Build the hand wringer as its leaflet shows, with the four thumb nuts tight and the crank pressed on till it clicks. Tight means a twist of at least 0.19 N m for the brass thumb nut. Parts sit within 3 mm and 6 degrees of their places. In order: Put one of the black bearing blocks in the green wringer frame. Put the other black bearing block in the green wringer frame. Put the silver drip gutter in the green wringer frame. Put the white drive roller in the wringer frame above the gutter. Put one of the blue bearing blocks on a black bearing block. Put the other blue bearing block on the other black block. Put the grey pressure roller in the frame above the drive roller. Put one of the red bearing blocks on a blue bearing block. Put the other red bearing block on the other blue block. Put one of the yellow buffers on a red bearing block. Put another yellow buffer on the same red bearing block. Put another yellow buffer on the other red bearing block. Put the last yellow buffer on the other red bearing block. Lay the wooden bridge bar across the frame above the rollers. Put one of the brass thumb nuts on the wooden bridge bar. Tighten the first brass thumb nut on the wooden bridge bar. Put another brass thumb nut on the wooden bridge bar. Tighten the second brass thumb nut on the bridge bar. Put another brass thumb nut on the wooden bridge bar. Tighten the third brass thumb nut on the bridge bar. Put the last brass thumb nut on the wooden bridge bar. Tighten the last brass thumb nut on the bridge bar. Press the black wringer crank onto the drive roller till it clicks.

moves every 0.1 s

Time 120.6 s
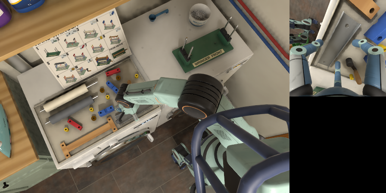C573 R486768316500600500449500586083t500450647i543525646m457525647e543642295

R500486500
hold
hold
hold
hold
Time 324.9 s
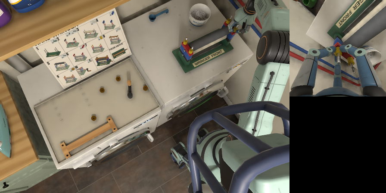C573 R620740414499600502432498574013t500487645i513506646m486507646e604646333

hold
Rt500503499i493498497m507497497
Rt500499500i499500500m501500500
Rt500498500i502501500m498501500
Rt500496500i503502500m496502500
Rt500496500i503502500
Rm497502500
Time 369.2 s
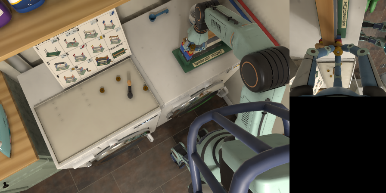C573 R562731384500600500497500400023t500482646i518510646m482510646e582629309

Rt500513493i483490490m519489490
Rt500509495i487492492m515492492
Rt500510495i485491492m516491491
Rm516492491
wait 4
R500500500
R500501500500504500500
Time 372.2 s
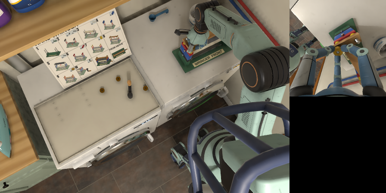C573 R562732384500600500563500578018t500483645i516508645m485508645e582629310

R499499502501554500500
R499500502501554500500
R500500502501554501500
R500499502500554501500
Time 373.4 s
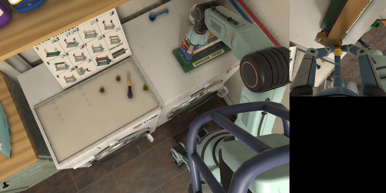C573 R561732384500600501552501415018t500483645i516508645m485508645e582629309

Rt500512494i482492490m518492490
Rt500504498i494497497m506497497
Rt500499500i501500500m499500500
Rt500497500i502501500m498501500
Rt500497500i502501500m498501500
Ri502501500
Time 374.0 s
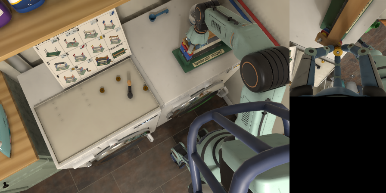C573 R562732384500600501552501415025t500480645i519510645m481510646e582629309

Ri501501500
hold
Rm500500499
hold
R500499500500496500500
R500499500500477499500
R500500500500457499500
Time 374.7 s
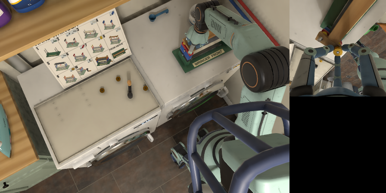C573 R562731384500600501564500423026t500479645i519510645m481510645e582629309

R500501500500448500500m501500500
R500500500500446500500t500499501m499501501
R500500500500446500500t500497501i502501501m498502501
R500500500500446500500t500497501
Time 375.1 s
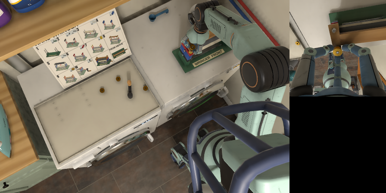C573 R562731384500600501600500492028t500478646i519511645m481511645e582629309

R500500500500445500500t500497501i502502501m498501501
R500500500500445500500m498501501
R500500500500446500500
R500500500500447500500t500499500
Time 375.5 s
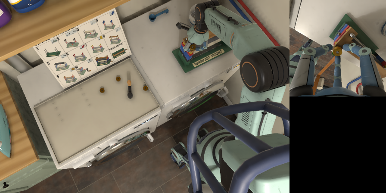C573 R562732384500600501580500560032t500476646i521512646m479512646e582629309

R500500500500446499500
R500500500500445499500
R500500500500446500500
R500500500500447500500
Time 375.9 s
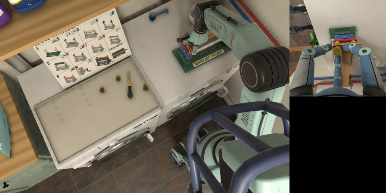C573 R562732384500600501502499600033t500475646i521512646m478512646e582629309

R500500500500445500500
R500500500500445500500
R500500500500446500500
R500500500500446500500
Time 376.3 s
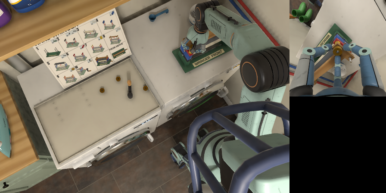C573 R562731384500600501436499576033t500475646i521512646m478512646e582629309

R500500500500446499500
R500500500500446499500
R500500500500446500500
R500500500500446500500
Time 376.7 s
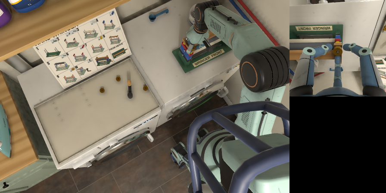C573 R562731384500600500400500495033t500475646i521512646m478512646e582629309

R500500500500446500500
R500500500500446500500
R500500500500446500500
R500500500501446500500
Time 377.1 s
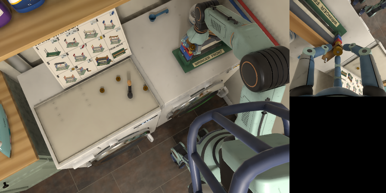C573 R562731384500600500435500424033t500475646i521512646m478512646e582629310

R500500500501446500500
R500500500500449500500
R500500500500469500500
R500500500500489500500
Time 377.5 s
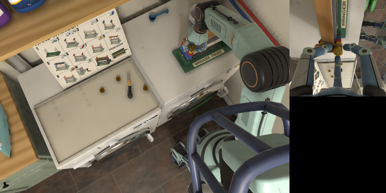C573 R562732384500600500494500400033t500475646i521512646m478512646e582629309

hold
hold
Rt500506500i496498500m505497500
Rt500503500i499499500m502499500
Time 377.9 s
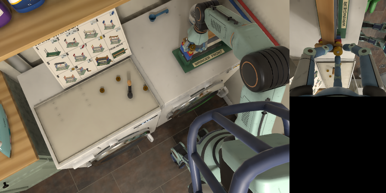C573 R562731384500600500499500400032t500476646i521512646m479512647e582629309

Rt500508497i490494496m511494495
Rt500505500i497498500m504498500
Rt500503501i501500501m500500501
R500499501t500501500i496498499m504498499
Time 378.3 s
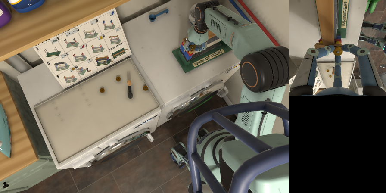C573 R562731384500600500498500400023t500482646i518510646m483510646e582629309

Rt500509495i485492492m515492492
Rt500516490i476487485m523486484
Rt500517490i476486484m524486483
Rt500516491i478486485m523486484
Rm522486485
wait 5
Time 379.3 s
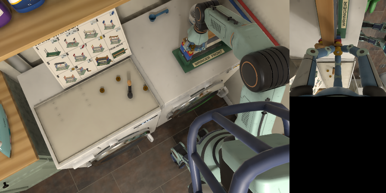C573 R562732384500600500498500400018t500484645i515510645m485509645e582629310

R500499501500504500500
R500499501500523500500
R500499501500543500500
R500499500500552500500
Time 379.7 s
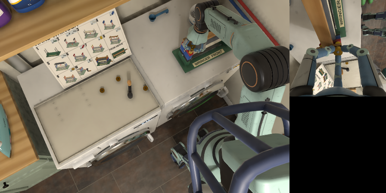C573 R562732384500600500467500406018t500484645i516509645m486510645e582629310

R500499500500555500500
R500499501500555500500
R500499501500554500500
R500499500500555500500
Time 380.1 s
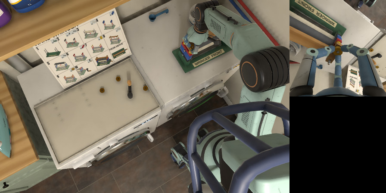C573 R562732384500600500413500451018t500483645i516509645m486510645e582629310

R500499500500554500500
R500499500500553500500
R500499500500554500500
R500499500500554501500i477488485m520485485
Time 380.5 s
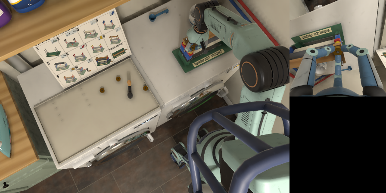C573 R562732384501600500408500539018t500483645i516508645m486509645e582629309

R500499500500555501500
R500499500500555500500
R500499500500554500500
R500499500500553500500
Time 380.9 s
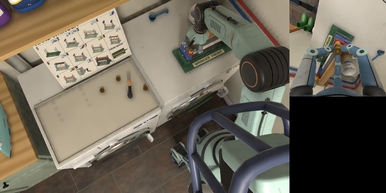C573 R562732384500600500466500594018t500483645i515508645m486509645e582629309

R500499500500554500500
R500499501500554501500
R500499501500554501500
R500499500500554500500
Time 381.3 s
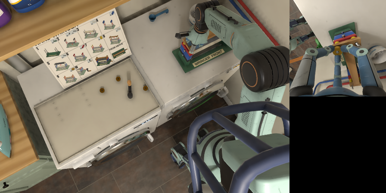C573 R562732384500600500535500594018t500482645i515508645m485508645e582629310

R499499500500554500500i478489486m521486486
R499498500500555500500
R500498501500554500500
R500499501500554500500
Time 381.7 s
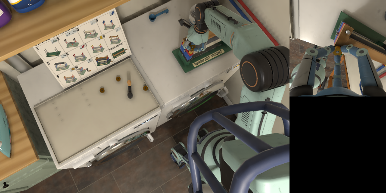C573 R562732384500600500592500539018t500482645i514509645m485508645e582629310

R499499500501555500500i480488487m522486485
R499498500501555500500
R499498501500554500500
R499499501500554500500
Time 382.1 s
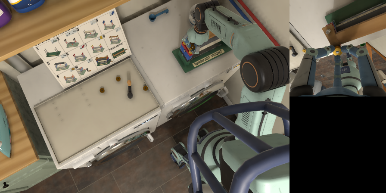C573 R562732384500600500587500450018t500483645i514509645m485508645e582629309

R500499501500550500500
R500498501500532500500i480486486
hold
R500498501500502500500
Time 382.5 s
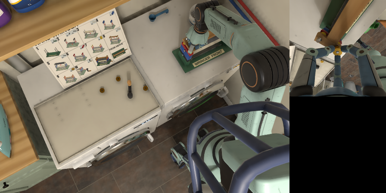C573 R562732384500600500554500416018t500483645i515509645m485508645e582629310

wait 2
Rt500513493i484490490m517489489
Rt500504498i494496497m506496497
Rt500499500i501500500m499500500
R500499501t500497500i502501500m498501500
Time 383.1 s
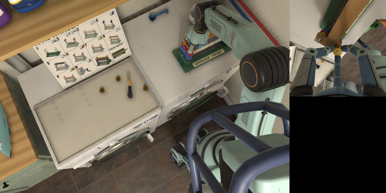C573 R562731384500600500553500415022t500481645i516510645m483510646e582629310

Rt500496500i503501500m498501500
Rt500497500
Rt500499500m499500499
hold
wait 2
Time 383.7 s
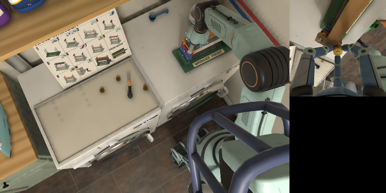C573 R562731384500600500553500415027t500478645i519511645m481510645e582629310

R500500500500496500500t500499500i501501500m499501500
R500500500500477500500t500498501i502501501m498502501
R500500500500456500500t500497501i502502501
R500500500500447500500i502501501m498501501
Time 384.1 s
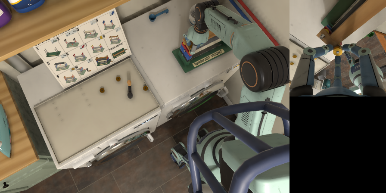C573 R562731384500600500579500438031t500477646i520512646m479512646e582629310

R500500500501445500500
R500500500501445500500
R500500500500446500500
R500500500500445500500
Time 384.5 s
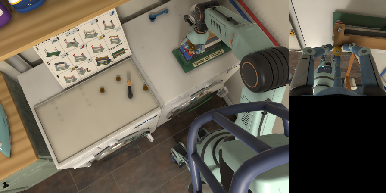C573 R562731384500600501600500506033t500475646i521512646m479512646e582629309

R500500500500445500500i501501500
R500500500500445500500
R500500500500444500500
R500500500500445499500
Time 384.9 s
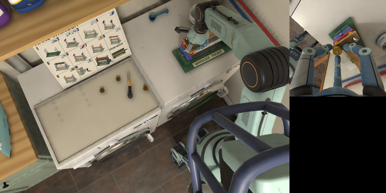C573 R562731384500600501563500578033t500475646i522513647m478512646e582629309

R500500500500445499500
R500500500500445500500
R500500500500446500500
R500500500500446500500
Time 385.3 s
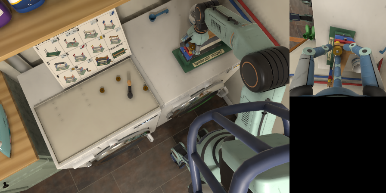C573 R562731384500600501476499597034t500475646i522513647m478512646e582629309

R500500500500444500500
R500500500500444500500
R500500500500444499500
R500500500500445499500
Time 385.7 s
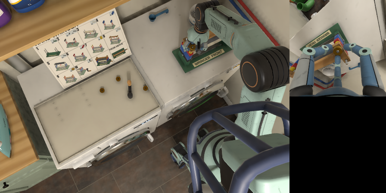C573 R562731384500600500411500546034t500475646i522513647m478512646e582629309

R500500500500445500500
R500500500500446500500
R500500500500445500500
R500500500500445500500
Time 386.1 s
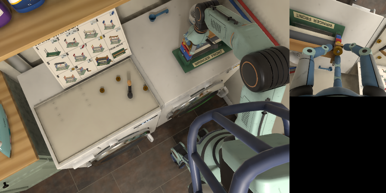C573 R562731384500600500403500476034t500475646i522513647m478512646e582629310

R500500500500445500500
R500500500501445500500
R500500500501449500500
R500500500500468500500
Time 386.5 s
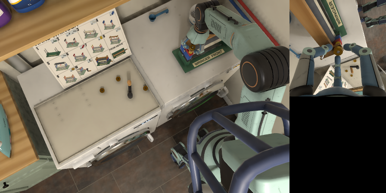C573 R562731384500600501460500409034t500475646i522513647m478512646e582629309

R500500500500489500500
hold
hold
Rt500510500i491494500m509495500
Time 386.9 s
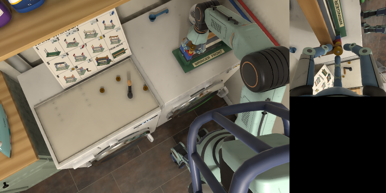C573 R562731384500600500469500405033t500476646i522513647m479512646e582629309

Rt500505498i492495497m507496497
R500501500t500502500i497498500m503499500
Rt500501501m499501500
Rt500509497i488493494m512493495
